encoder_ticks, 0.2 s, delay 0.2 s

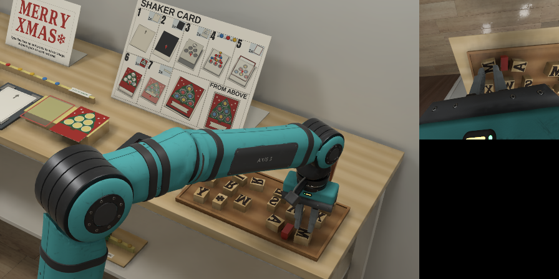R joints 15 7 102 0 71 -29, 689 -170 861, 0 0 -100, -24 97 0, 19. Camera -375 -634 1923, 66 46 -59, 59 -81 4
2220,2125,3213,2046,2851,1720,19

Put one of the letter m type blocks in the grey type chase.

2221,2134,3226,2047,2831,1716,10
